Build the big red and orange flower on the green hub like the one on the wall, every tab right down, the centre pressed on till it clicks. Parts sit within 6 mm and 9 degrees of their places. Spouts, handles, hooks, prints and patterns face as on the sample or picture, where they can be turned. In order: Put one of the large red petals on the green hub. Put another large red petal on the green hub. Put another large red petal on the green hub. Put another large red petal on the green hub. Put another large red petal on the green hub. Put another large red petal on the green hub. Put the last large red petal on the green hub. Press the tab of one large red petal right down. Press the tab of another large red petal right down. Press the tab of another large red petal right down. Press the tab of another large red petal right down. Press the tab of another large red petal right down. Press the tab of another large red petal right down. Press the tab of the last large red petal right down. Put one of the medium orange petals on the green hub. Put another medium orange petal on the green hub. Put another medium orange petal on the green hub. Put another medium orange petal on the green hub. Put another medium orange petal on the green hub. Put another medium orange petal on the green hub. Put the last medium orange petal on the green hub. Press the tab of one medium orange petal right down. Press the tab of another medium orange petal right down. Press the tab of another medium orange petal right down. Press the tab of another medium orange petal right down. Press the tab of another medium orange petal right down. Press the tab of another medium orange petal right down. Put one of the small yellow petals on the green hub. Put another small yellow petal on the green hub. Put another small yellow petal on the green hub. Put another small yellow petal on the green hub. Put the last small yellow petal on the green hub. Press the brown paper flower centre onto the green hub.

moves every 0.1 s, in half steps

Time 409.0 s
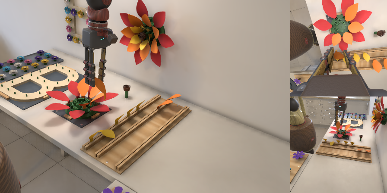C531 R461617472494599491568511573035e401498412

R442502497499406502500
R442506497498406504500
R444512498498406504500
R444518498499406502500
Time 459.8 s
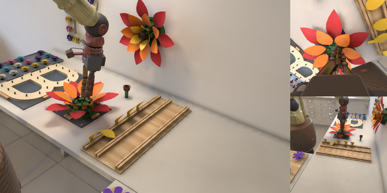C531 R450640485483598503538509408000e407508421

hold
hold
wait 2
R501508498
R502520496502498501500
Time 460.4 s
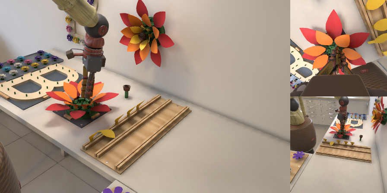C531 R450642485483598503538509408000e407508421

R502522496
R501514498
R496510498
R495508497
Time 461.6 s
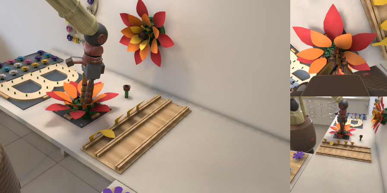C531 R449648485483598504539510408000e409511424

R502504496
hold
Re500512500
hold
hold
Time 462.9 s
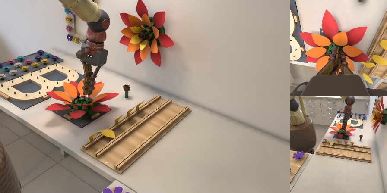C531 R451640491485598490592510461000e409512429

R501492503501474498500
R500494500500490500500
hold
hold
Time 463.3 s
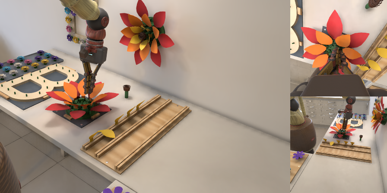C531 R451640492487598489596510473000e408512430

hold
hold
hold
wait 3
R500510496
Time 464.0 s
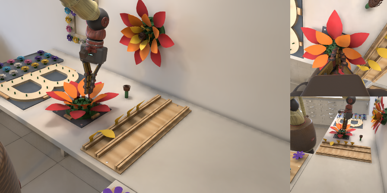C531 R451640492487598489596510473000e408512430

R502522496
R502522496
R501514498
R497508496
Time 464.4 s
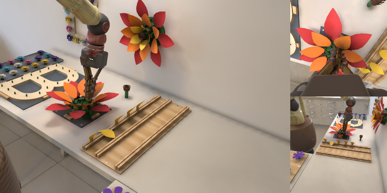C531 R452645492487598488596510473000e410514432

R495506496
R496506494
R498506495
R498506495
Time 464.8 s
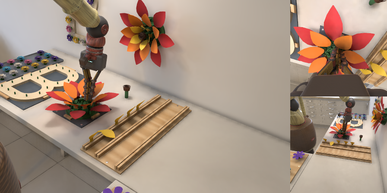C531 R451647492487598488596510473000e410515432

R499506497
R499508497
R499512497
hold
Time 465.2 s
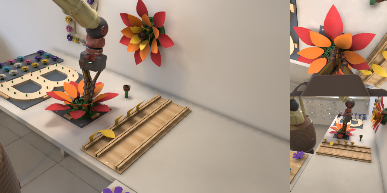C531 R451648492487599489596510473000e410515433

hold
hold
hold
R499484497500498500500
R496464498500488500500
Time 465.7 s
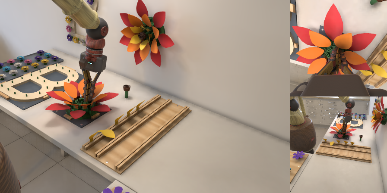C531 R451647492487598489596510473000e410515433

R491458505500454500500
R485468513500422500500
R483480516500412500500
R487486518501416498500
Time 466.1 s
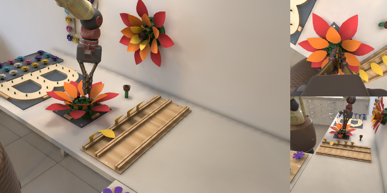C531 R448641495493599484597510522000e405512433

R490490513501432498500
R492492507500452500500
R495496502500472500500
hold
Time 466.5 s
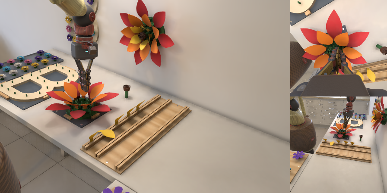C531 R446640497500599483582509557000e403512434

R499496497500498500500
hold
hold
hold
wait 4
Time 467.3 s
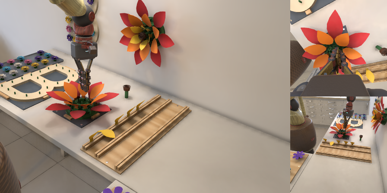C531 R446640497500599483581510558000e402511434

R501514498
R502528501499502502500
R502526501
R502514501
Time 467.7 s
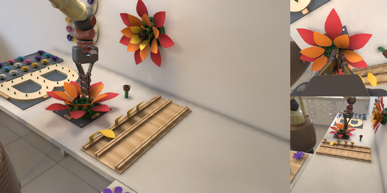C531 R446644498499598482582511557000e404514437

R498510495
R497508492
R501504494
R500502496
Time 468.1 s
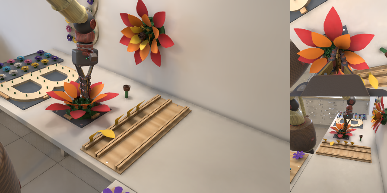C531 R446647497500598482582511557000e404515437

R500502496
R501504494
R501508494
R500510496
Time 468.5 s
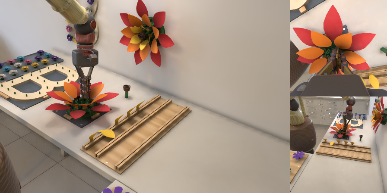C531 R447648497499598483582511557000e405515437

hold
hold
R499504497
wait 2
R499486497501498498500
R498470495501490498500
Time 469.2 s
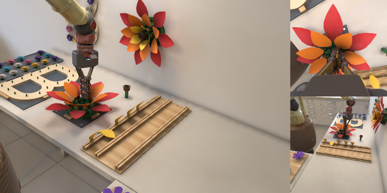C531 R447648496500598483581510557000e404515437

R493462492501460498500
R484468486500430500500
R480480486500416500500
R482488487499414497500
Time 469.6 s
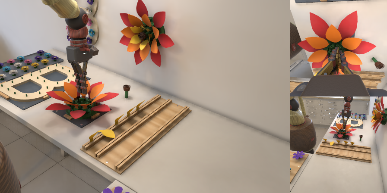C531 R444642495507599485548510587000e399509431

R483492490501412498500
R481494489500412500500
R482494487500412500500
R482492487500414500500
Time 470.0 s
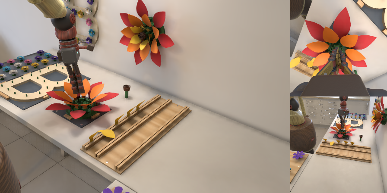C531 R440641493515599492492509599000e393505425

R481492489500418500500
R483492490500424500500
R486492491500440500500
R493494492499456502500
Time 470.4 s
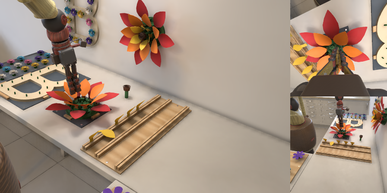C531 R436640491517599503435509575000e390501419

R496496494499476502500
R497498496500490500500
hold
hold
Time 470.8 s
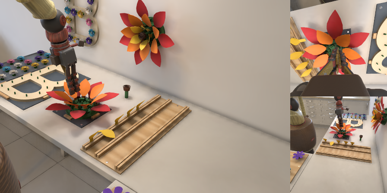C531 R436640491516599504426509566000e390501418

hold
hold
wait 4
R499510497
R498524499
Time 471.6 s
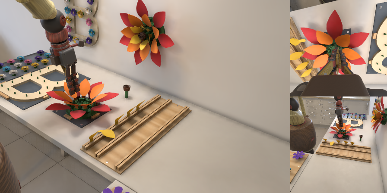C531 R436641491516599504426509567000e390501418

R498526499
R501516498
R502508496
R504506497
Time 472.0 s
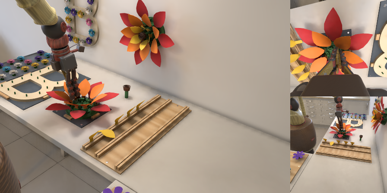C531 R436646491516599504426509567000e392503421

R503506499
R503504499
R503504499
R502506496
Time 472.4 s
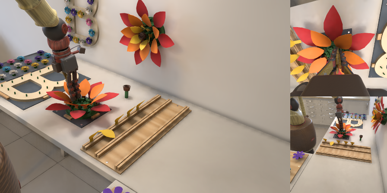C531 R436647491516599504426509567000e392504422

R500508496
R500510496
hold
R497506496
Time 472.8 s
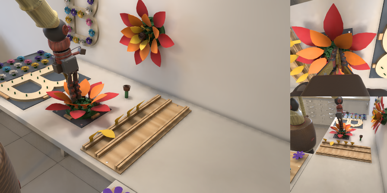C531 R437648491516599504426509567000e393505423

hold
hold
R501482494500508500540
R505462489501518498540
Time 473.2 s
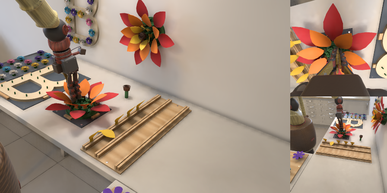C531 R437648491516599503428510568000e393504423

R518452480505544494540
R530456465507570490540
R536464462508584488540
R537472460504590486540
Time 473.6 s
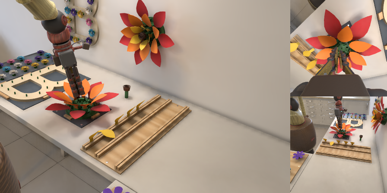C531 R442639485523597499466509594007e390501417

R537478460501592485536
R538480458498592486500
R538482458496590485500
R536484457493590486500
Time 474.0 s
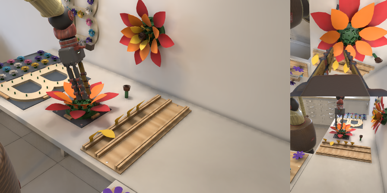C531 R450635477527594480534510593042e393503419

R534488456491592487500
R536490457490592489500
R536492457489590490500
R533492458487590494500
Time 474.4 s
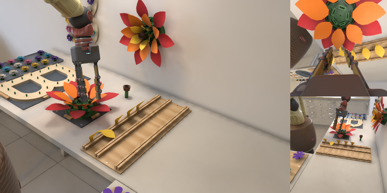C531 R458633468513590459586510549043e402508426

R531494457485590495500
R533498458484590497500
R532502460485590499500
R532502460486590502500
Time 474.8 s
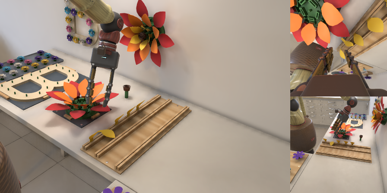C531 R464632461486585450599510490043e418515431

R530504459487588505500
R530506459489588508500
R531510462490590511500
R531514462490590511500
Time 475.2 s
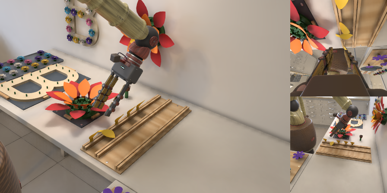C531 R472634452447578467563511423043e435523425

R532518464492588512500
R532518464496588514500
R532522464500588513500
R531522466501586512500
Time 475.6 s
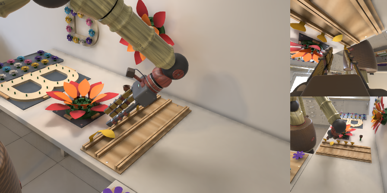C531 R480639445430571507500510401043e448528410

R524522472501576512500
R518520480502564510500
R506520492502544505500
R497518501502528501500
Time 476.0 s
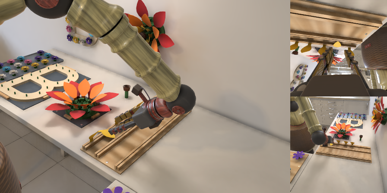C531 R485644440436565541453509412043e451529397

R493510506502514501500
R495502502
Re486526498
Re482526500
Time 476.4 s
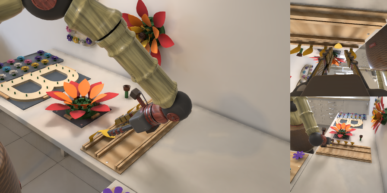C531 R484646441439564546447510416043e451530396

Re486522498
Re487520498
Re488520501
Re488520501
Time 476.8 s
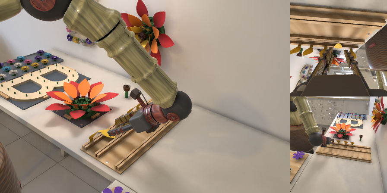C531 R484646441439564546448510415043e450530396

hold
Re492516498
Re492516498
Re492516498
R495498502
R494498504
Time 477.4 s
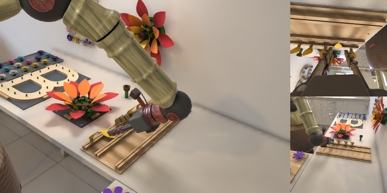C531 R484646441438564545448510415043e450530396

Re490516502
Re491516500
hold
hold
hold
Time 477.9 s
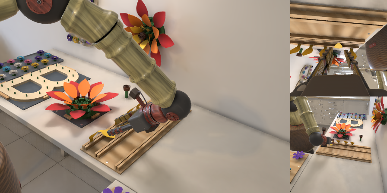C531 R484646441439565545448510415043e449532396

hold
hold
R488504507498502499500
R481510513497504501500
R476514518496502503500
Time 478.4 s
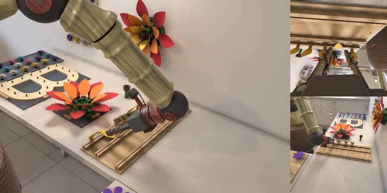C531 R483647442439565545447509416043e448531397

R478516518497502501500
R477518516
R478516514
R479514512
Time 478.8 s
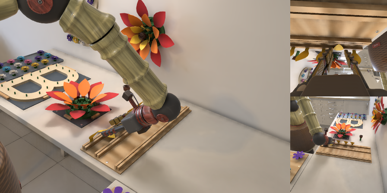C531 R478652446439565545446507416043e447532399

R482512509
R490506506
R495500502
hold
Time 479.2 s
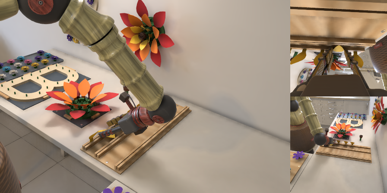C531 R476654448439565545446507416043e447533400

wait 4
R497496501500500500484
hold
hold
hold
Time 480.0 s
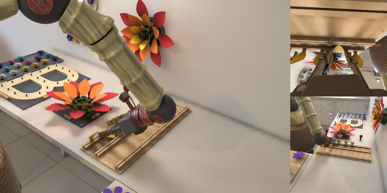C531 R476654448439565545446507416042e447533400

hold
hold
hold
hold
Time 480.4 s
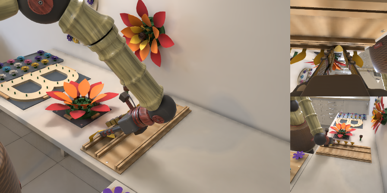C531 R476654448439565545446507416031e447533400

hold
hold
hold
hold
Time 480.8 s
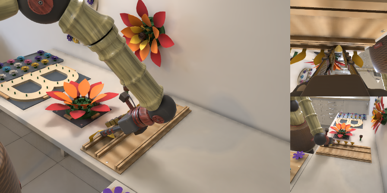C531 R476654448439565545446507416028e447533400

R496476503498502499500
R493454506497506496500
R483432516492514489500
R474420527485524484500
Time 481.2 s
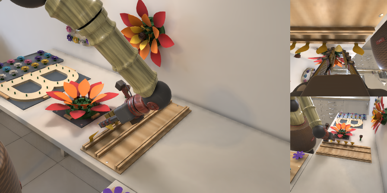C531 R474646449444568547441506419028e440525399

R468416536481532480500
R466422539477536478500e379420498
R465434541474536481500e384434498
R466448539475536484500e397450498
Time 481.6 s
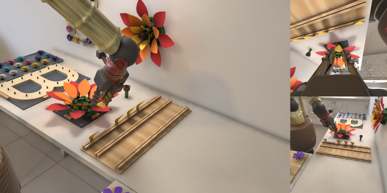C531 R467630458468583545423504436028e413506398

R468464540474536485500
R466476539471536486500
R466486539470536488500
R466492539471538491500
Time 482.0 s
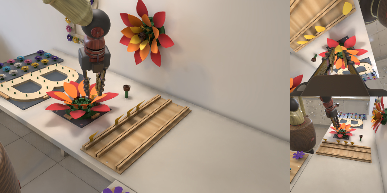C531 R460625466488594531409502458028e397498399

R465496537472538493500
R465500537471538495500
R465504537470538499500
R465506537469538501500
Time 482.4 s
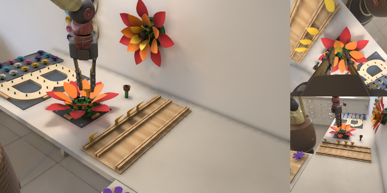C531 R451626476498600506401499489028e394497406

R463510536471536502500
R464512534471534504500
R469512527475532506500
R475512524480528506500
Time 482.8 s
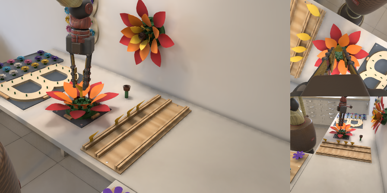C531 R444629484495599486401497514028e398501420

R482516514487518505500
R488520507492510503500
R493512501
R498502499500502500500
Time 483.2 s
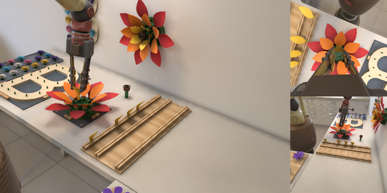C531 R442633486492598480402497521028e401504427

R499498497502502501500
hold
hold
R501496498
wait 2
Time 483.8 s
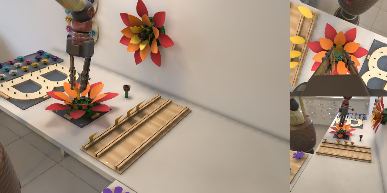C531 R442633486492598481403496522028e401504427

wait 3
R503496495
hold
hold
R500498496
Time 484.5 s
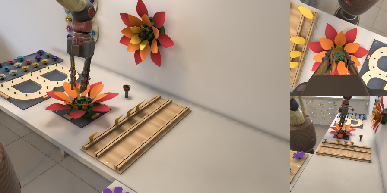C531 R442633486492598481403496522028e401504427

hold
hold
hold
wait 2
R497506496499498497500
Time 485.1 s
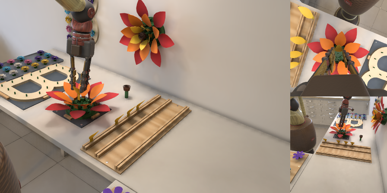C531 R442633485492598481402496522028e401504426

R495514497498496495500
R496512498
hold
R500498496
